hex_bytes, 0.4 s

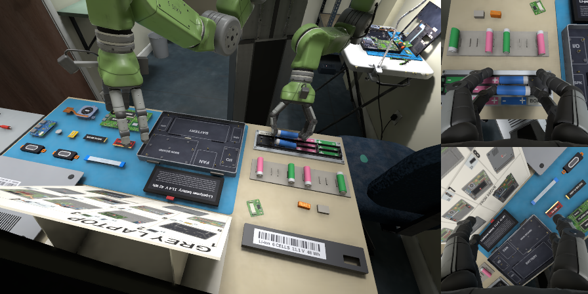R -209 310 338, -17 96 -21, -55 9 83, 126, tips 18 -74 147, 18 74 147, -18 74 147, -18 -74 147. L 213 451 439, -12 84 -52, -97 0 22, 73, tips 18 45 147, 18 -45 147, -18 -39 148, -18 37 148. Base. Camera 1337, 0 76 64, 100 -1 0

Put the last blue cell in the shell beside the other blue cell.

8008008008008008000008008008008008008008008008008008008007E27FD81880E7FF7D26B2800800800800800800800800800800800800800800800
